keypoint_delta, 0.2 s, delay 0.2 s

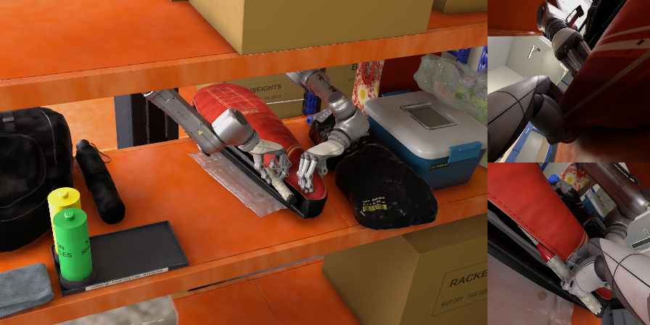R 136 1009 1449, 20 96 -17, 85 -9 51, 19, tips 17 40 134, 23 76 135, 6 75 135, -11 46 60. L 234 1001 1402, -17 87 -47, 77 41 48, 19, tips 14 -22 134, 24 -57 134, 9 -57 138, -11 -63 131. Base. Camera 1064, 3 55 83, 100 -5 0

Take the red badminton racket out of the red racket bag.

R496494499514498504488501488t506541476i499477492m500479491r500499501 L498505498491494494512506507t502482497i500501499m497510496r500502499 B500500500
